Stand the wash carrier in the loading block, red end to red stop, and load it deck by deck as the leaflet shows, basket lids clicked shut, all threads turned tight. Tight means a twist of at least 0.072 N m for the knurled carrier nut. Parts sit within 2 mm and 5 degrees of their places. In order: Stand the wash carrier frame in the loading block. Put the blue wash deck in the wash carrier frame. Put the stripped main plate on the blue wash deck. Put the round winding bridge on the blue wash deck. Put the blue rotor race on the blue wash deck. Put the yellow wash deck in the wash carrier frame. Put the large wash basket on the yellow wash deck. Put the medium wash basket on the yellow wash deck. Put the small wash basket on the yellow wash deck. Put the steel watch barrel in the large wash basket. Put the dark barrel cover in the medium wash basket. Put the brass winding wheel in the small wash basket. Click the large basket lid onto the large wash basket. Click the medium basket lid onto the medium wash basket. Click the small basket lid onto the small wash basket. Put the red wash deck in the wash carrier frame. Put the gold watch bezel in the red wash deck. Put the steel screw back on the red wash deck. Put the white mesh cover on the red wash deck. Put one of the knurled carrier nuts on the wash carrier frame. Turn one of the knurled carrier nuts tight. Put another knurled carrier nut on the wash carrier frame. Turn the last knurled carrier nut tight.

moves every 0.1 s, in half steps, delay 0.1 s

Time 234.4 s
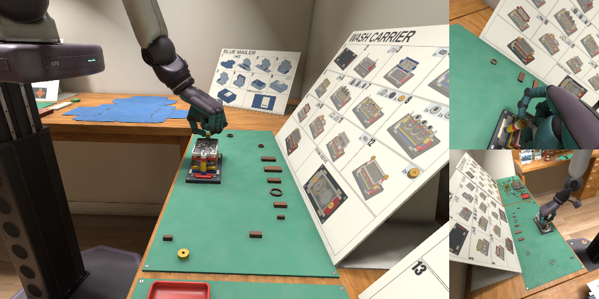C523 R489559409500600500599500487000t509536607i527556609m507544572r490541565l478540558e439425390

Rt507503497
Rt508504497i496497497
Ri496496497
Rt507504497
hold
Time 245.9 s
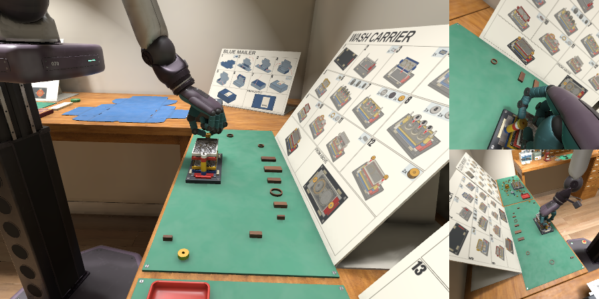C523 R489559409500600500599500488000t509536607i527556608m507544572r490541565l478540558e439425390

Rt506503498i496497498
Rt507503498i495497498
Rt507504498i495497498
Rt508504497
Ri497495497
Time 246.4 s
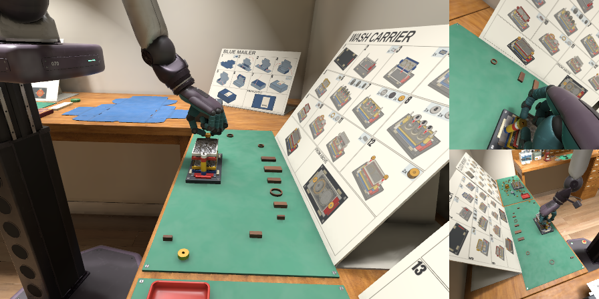C523 R489559409500600500599500488003t513534607i522559609m507544572r490541565l478540558e439425390

Rt505505497
Rt502499499i498500499
Rt502498499i499503499
Rt501497500i499505500
Rt499498500i502504500
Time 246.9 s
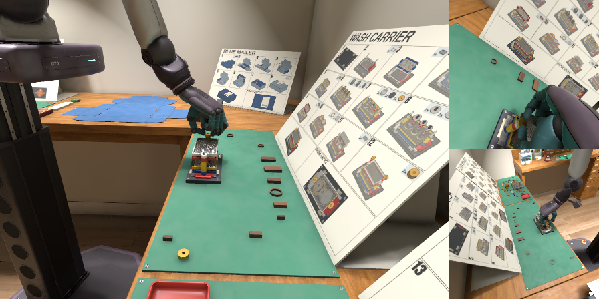C523 R489559409500600500599501488005t518532606i518560608m507544572r490541565l478540558e439425389

Rt493500500i506501500
Rt490502500i510498500
Rt489502500i509496500
Rt494503500i505495500
Rt499505499i500494499
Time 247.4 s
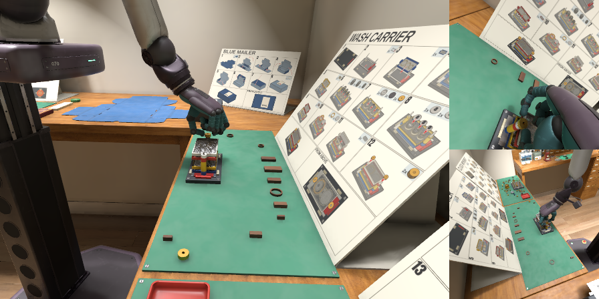C523 R489559410499600500599501488006t510532606i527562608m507544572r490541565l478540558e439425390

Rt504507499i497493498
Rt505507499i496493498
Rt505504500
Rt505503499i496496498
Rt506503498
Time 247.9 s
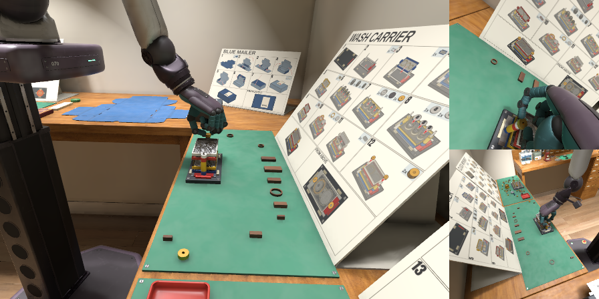C523 R489559409500600500599500488000t509536607i528556609m507544572r490541565l478540558e439425390

Rt506503498i495496497
Rt507503497i495496497
Rt507504497i495496497
Rt507504497i496496497
Ri497495497
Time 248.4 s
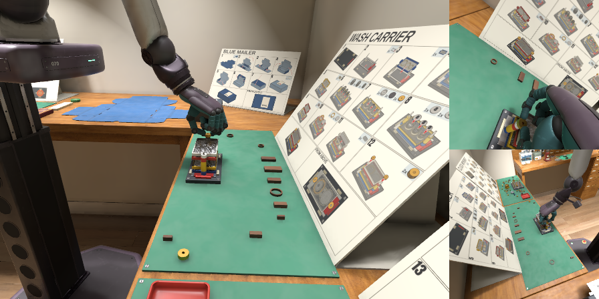C523 R489559409500600500599500488002t515534607i522559609m507544572r490541565l478540558e439425390

hold
Rt502499500i499502500
Rt502497500i500505500
Rt501497500i501505500
Rt496498500i504502500
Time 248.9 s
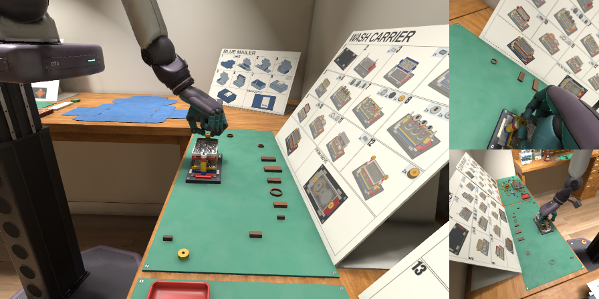C523 R489559409500600500599500488005t518533606i518561609m507544572r490541565l478540558e439425389

Rt491500500i509499500
Rt488502500i510496500
Rt492503500i507495500
Rt497505500i501494499
Rt502506499i497493498
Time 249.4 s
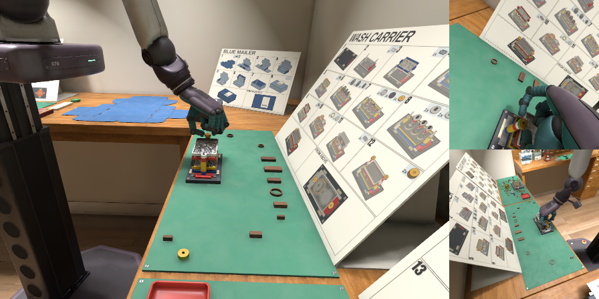C523 R489559409499600500599501488005t508532606i529560609m507544572r490541565l478540558e439425390

Rt505507498i496493497
Rt505504499i497495498
hold
Rt505503498i496497498
Rt506503498i495497498
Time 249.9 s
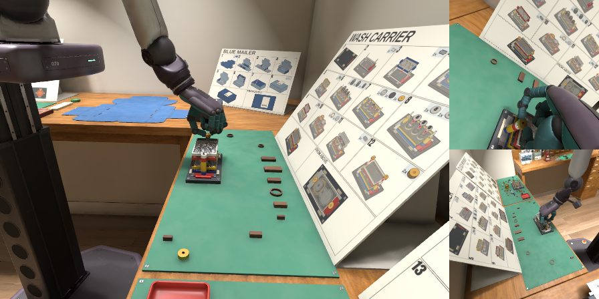C523 R489559409500600500599500488000t509536607i527556608m507544572r490541565l478540558e439425390

Rt507503498i495497498
Rt507504498i495496498
Rt507504497i496496497
Rt507504497i497495497
hold
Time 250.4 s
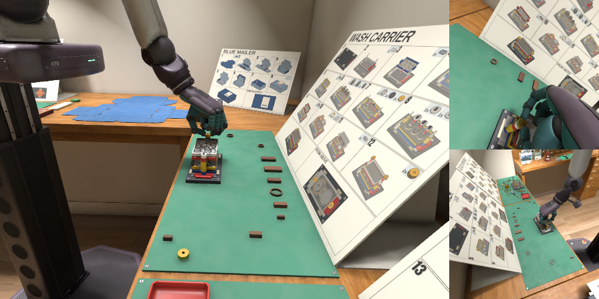C523 R489559409500600500599500488003t514534607i520559609m507544572r490541565l478540558e439425390

Rt503499499i499500499
Rt502498499i499504499
Rt501497499
Rt498498500i503503500
Rt493500500i507500500
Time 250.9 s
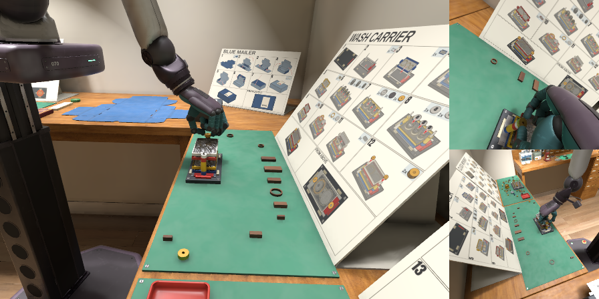C523 R489559409499600500599501488007t519532606i518562608m507544572r490541565l478540558e439425389

Rt489502500i510497500
Rt489503500i508496500
Rt494503500i504495500
Rt500505499i499494499
Rt505507499i496493498
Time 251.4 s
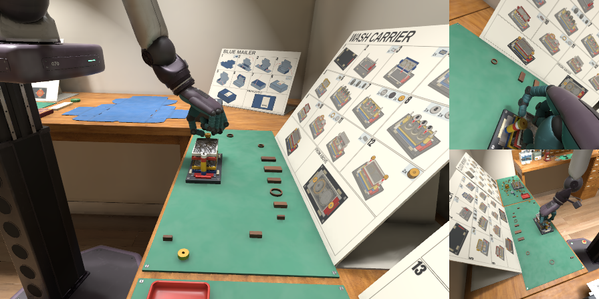C523 R489559410499600500599501488004t507533606i529559608m507544572r490541565l478540558e439425390

Rt506506499
Ri497496499
Rt506503499i497496498
Rt506503498i496496498
Rt507503498i496496498
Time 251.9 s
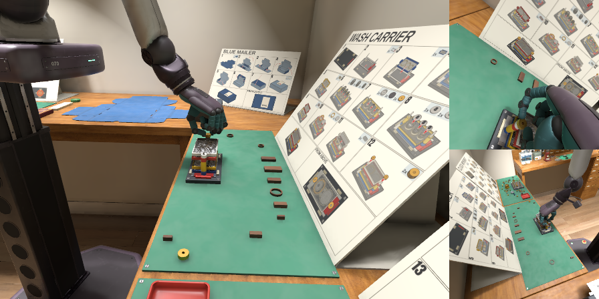C523 R489559409500600500599500488000t509536607i526557609m507544572r490541565l478540558e439425390

Rt507504498i495496498
Rt508504497
Rt507505497i496495497
Rt506505497
Rt503500499i498500499
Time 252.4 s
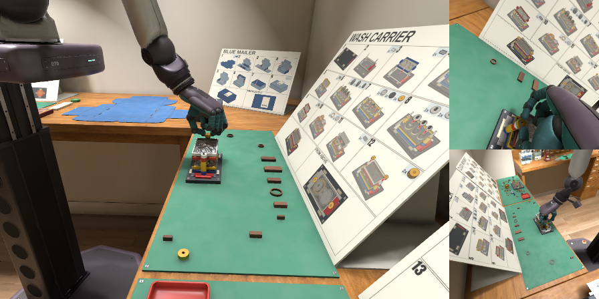C523 R489559409500600500599500487003t516533607i520559609m507544572r490541565l478540558e439425390

Rt502499499i499503499
Rt502497499i499505499
Rt500497500i501504500
Rt495499500i505502500
Rt490501500i509498500
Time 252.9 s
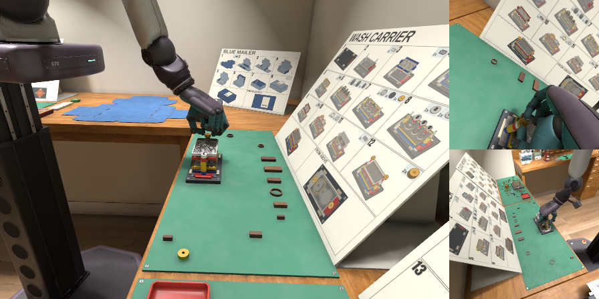C523 R489559410499600500599501488008t519531606i518563608m507544572r490541565l478540558e439425390

Rt488503500i510496500
Rt492503500i506495500
Rt498505500i501494500
Rt504506499i497493498
Rt505507499i495493498
